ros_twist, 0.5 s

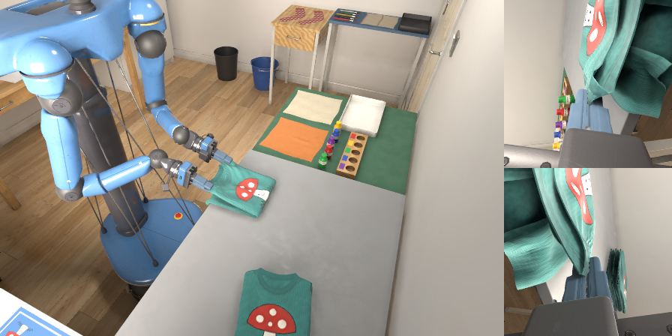R 449 -54 66, 96 0 -29, 29 0 96, 6. L 450 107 66, 96 0 -29, -29 0 -96, 4. Base. Camera 934 -771 958, -29 67 -68, 92 40 1

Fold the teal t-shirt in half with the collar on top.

right_twist: {linear: {x: -0.018, y: 0.000, z: -0.046}, angular: {x: 0.00, y: -0.15, z: 0.01}}
right_gripper: {position: 0.000}
left_twist: {linear: {x: -0.018, y: 0.000, z: -0.048}, angular: {x: -0.01, y: -0.15, z: 0.00}}
left_gripper: {position: 0.000}
cmd_vel: {linear: {x: 0.000, y: 0.000}, angular: {z: 0.000}}
